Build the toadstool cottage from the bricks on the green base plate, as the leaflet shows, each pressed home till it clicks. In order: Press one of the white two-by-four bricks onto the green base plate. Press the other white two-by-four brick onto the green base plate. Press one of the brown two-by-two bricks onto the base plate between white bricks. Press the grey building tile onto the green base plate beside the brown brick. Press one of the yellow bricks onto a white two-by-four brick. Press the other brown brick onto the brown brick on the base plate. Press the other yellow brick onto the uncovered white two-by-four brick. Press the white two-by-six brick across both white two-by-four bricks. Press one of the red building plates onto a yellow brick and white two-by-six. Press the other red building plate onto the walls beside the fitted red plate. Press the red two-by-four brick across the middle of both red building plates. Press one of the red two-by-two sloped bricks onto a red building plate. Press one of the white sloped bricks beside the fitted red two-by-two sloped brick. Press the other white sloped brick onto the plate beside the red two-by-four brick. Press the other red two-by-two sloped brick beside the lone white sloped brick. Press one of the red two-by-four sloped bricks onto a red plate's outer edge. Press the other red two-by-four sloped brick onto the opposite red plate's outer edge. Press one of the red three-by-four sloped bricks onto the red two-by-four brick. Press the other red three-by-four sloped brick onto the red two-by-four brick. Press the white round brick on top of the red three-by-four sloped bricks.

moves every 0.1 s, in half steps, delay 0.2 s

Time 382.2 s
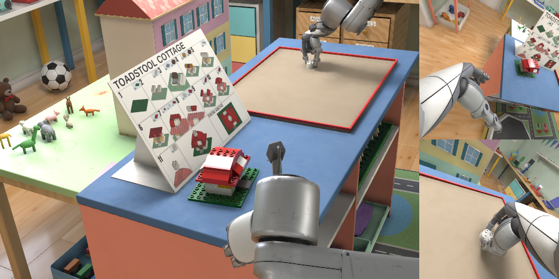C528 R574670701500600500459500591012t515531634i524571635m507547576r489544568e646561653 L512633423549557566584450480104t509510633i525388635m506387635r489387631e591608365

R501486502t504529489m500500497r500500497
R501466502500498500500t505530489i491472488m500500497r500501497
R498440494
R492420484500496500500t507530489m500500497r500501497e540474480
R475414458500490500500t507530489i505472489
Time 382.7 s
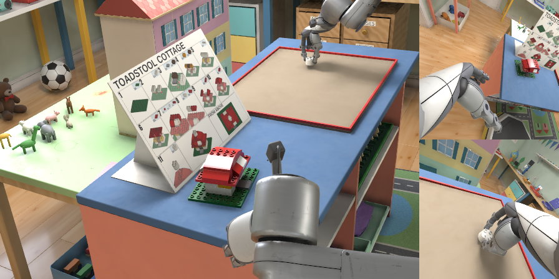C528 R574664701500600500458500591013t515530634i517571635m507547572r489544563e648559652 L512633423549557566584450480104t509510633i525388635m506387635r489387631e591608365

R458416432500488500500
R444436409500488500500t507530489m500501498r500502499
R435460395498486501500
R431482390498484501500
R432496388498484501500
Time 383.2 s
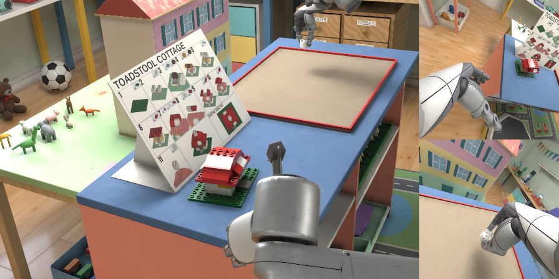C528 R564644684500600500451500587013t515530634i516571635m507548568r489546560e656553648 L512633423549557566584450480104t509510633i525388635m506387635r489387631e591608365

R432502386498484501500
R434504385500484500500
R436504385500484500500
R435504383498484501500
R437502382498484501500
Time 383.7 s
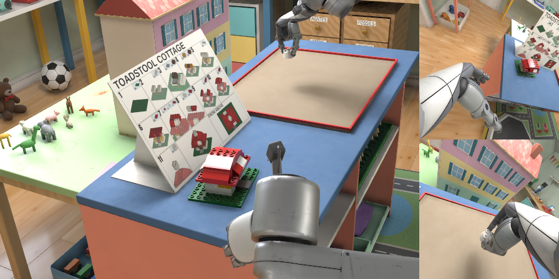C528 R546642654500600500439499579013t515530634i516571635m507548568r489547560e646556652 L512633423549557566584450480104t509510633i525388635m506387635r489387631e591608365

R439502383498482501500
R441502383498482501500
R441502381498482501500
R443502380500482500500e375546492
R447504381500482500500e370542478
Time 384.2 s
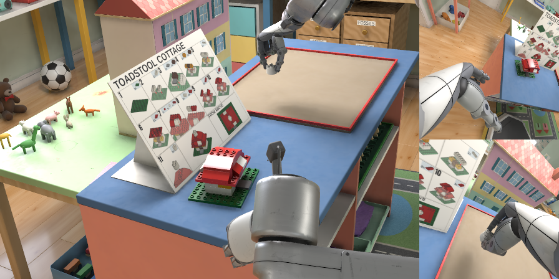C528 R530642623500600500428500569013t515530634i516571635m507548568r489547560e624565656 L512633423549557566584450480104t509510633i525388635m506387635r489387631e591608365

R448502378498482501500e368540466
R450502378498484501500e370536459
R450502378498484501500
R452502377498484501500
R454502376498484501500
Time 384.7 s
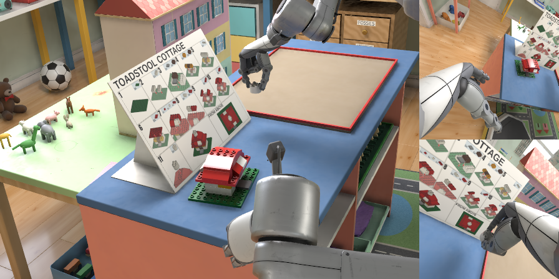C528 R516642591500600500418500557013t515530634i516571635m507548568r489547560e593576651 L512633423549557566584450480104t509510633i525388635m506387635r489387631e591608365

R456502376501484502500e383526415
R456500376501484502500e391520408
R458500375499484503500e401514400
R458502375498486501500
R461504378498486501500
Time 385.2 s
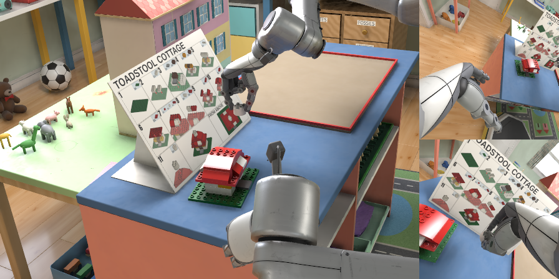C528 R503642558500600500411500545013t515530634i516571635m507548568r489547560e564582632 L512633423549557566584450480104t509510633i525388635m506387635r489387631e591608364

R465504391498488501500
R471506408499490503500
R479508431499494503500
R486510452499496503500e473506444
R492512477e484504465
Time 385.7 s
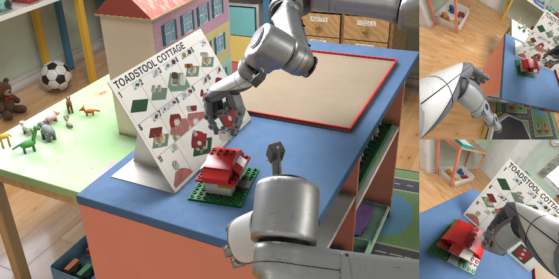C528 R494643529500600500406500535013t515530634i516571635m507548568r489547560e546586609 L512633423549557566584450480104t509510633i525388635m506387635r489387631e591608364

R497514492t504530489i505471489m500501500
R501512502t504530489
R503508501t504530489
Rt504530489
Rt504530489
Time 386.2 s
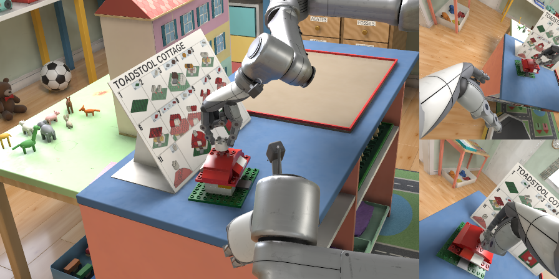C528 R492646524499600500406499534014t515530634i516571635m507549568r489547560e543588602 L512633423549557566584450480104t509510633i525388635m506387635r489387631e591608364

R501500504t504530489
Rt504530489
Rt504530489
Rt504530489
Rt504530489
R503500503t504530489
Rt504530489
Rt504530489
Rt504530489
Rt503530489
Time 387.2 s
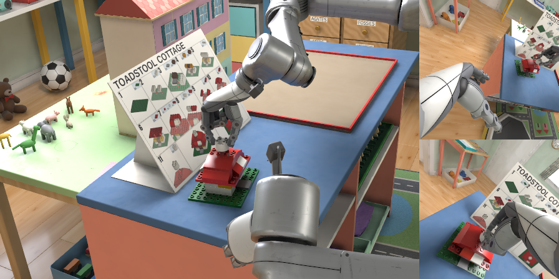C528 R492646524499600500406499534014t515530634i516571635m507549568r489547560e543588603 L512633423549557566584450480104t509510633i525388635m506387635r489387631e591608364

Rt503530489
R504502499t503530489i505471488
R504504499t503530489
R503506501t503530489
R503506501t503530489
R503506501t503530489
Rt503530489
Rt503530489
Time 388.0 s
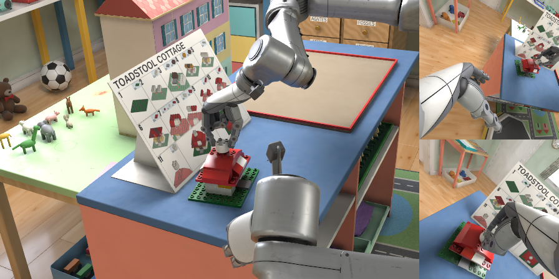C528 R492647523499600499406499534014t515530634i516571635m507549568r489547560e543588602 L512633423549557566584450480104t509510633i525388635m506387635r489387631e591608364

Rt503530489
Rt503530489
Rt503530489
R501502504499500498500t503530489
R501506504498498494500t503530489
R499508504t503530489
R501508504t503530489
R503508501t503530489
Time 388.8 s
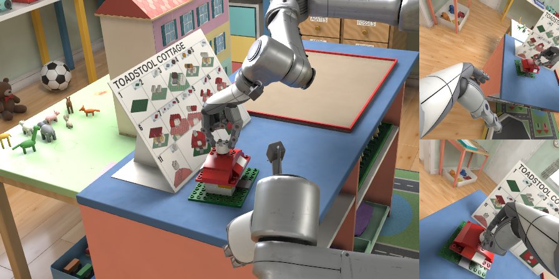C528 R492647523501600499406501534014t515530634i516571635m507549568r489547560e543589603 L512633423549557566584450480104t509510633i525388635m506387635r489387631e591608364

R503510501t503530489
R503516501t503529489
R503520501t503530489
R503520501499500498500t502529489
Rt502529489
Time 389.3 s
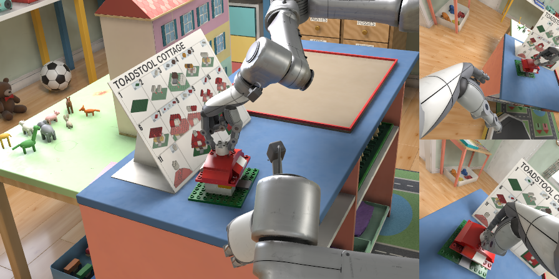C528 R492649523501600499406502533014t515530634i516571635m507549568r489547560e543590603 L512633423549557566584450480104t509510633i525388635m506387635r489387631e591608364

R503516501t502529489
Rt502530489i505471489
Rt502530489
R503512501t501515496i502485496
R503508501t500499500i499500500
R503504501
R503502501i500501500
R503500503t500500499
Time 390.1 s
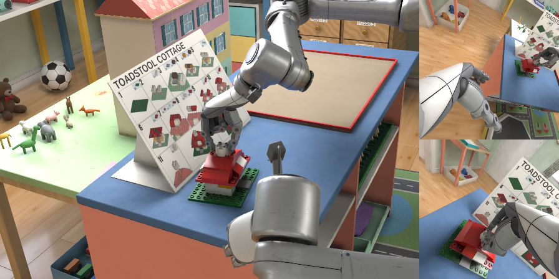C528 R492649524502600499406502534015t515529634i516572635m507549568r489547560e543590603 L512633423549557566584450480104t509510633i525388635m506387635r489387631e591608365

R503498503t500499500i501501500
Rt499495500i500504500m500500501
R503496501t499493500i500507500m500499506r500498505
R503492501t499495500r500497507
R503486501i500502500m500500506r500497507
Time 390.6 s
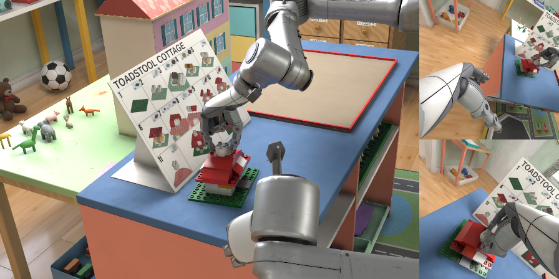C528 R492649524502600499406503533021t514525634i516576635m507549568r489547560e543590603 L512633423549557566584450480104t509510633i525388635m506387635r489387631e591608364

R503476501m499500506r500499506
R503466503m499499506
R501464504m500499504
R501470502r500500501
R503480501
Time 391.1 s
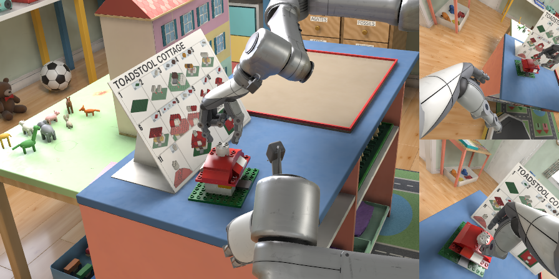C528 R492643524502600498406502533026t514521634i516580635m506547579r489544570e543587603 L512633423549557566584450480104t509510633i525388635m506387635r489387631e591608364

Re495488485
hold
hold
hold
R501486504
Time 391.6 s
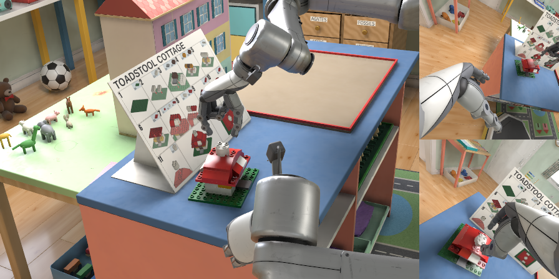C528 R492639523502600499406502534026t514521634i516580635m507547580r489543571e544584603 L512633423549557566584450480104t509510633i525388635m506387635r489387631e591608364

R501468504t500498500i500503500
R504448507t499494500i500506500
R507434515t498491500i500509500
R513424533501500502500t498490500i500510500
R520424554t498489500i500511500
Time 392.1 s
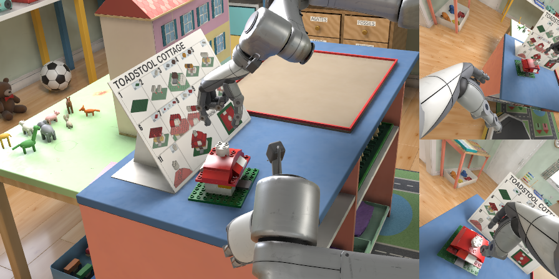C528 R493632524502600499406502533032t513518634i516584635m507547580r489543571e544580603 L512633423549557566584450480104t509510633i525388635m506387635r489387631e591608364

R530440576t498489500i500511500
R535462592502500499500t498489500i500511500e545474565
R536484602t498489500i500511500e554482573
R536496602502500499500t498490500
R533502590t499492499i501508499
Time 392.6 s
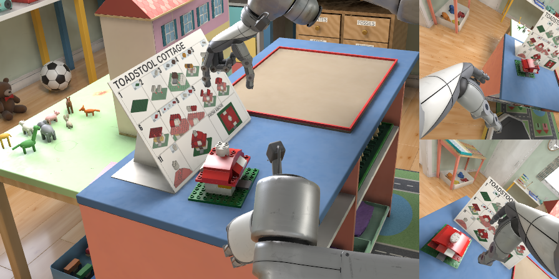C528 R499616541501600499406501533059t510500634i516602635m507547580r489543571e554571617 L512633423549557566584450480104t509510633i525388635m506387635r489387631e591608364

R528502577i500505499
R522502558
R517502545t500499500
R512502530
R508502518501500502500
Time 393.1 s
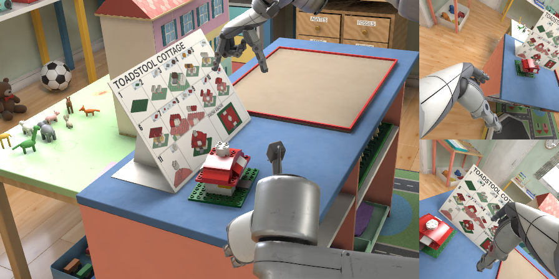C528 R506616561501600500406501533073t509490633i516612634m507547580r489543571e569570634 L512633423549557566584450480104t509510633i525388635m506387635r489387631e591608364

R505502509
hold
R501502504
hold
hold
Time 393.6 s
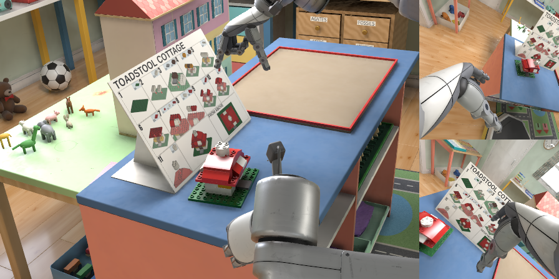C528 R507616564500600500406500533074t509490633i516612634m507547580r489543571e573570637 L512633423549557566584450480104t509510633i525388635m506387635r489387631e591608364

hold
hold
hold
hold
hold
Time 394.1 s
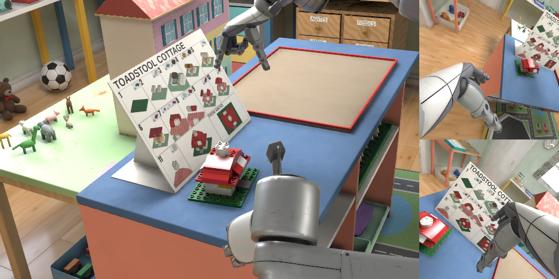C528 R507616564500600500406500533074t509490633i516612634m507547580r489543571e573570637 L512633423549557566584450480104t509510633i525388635m506387635r489387631e591608364

done
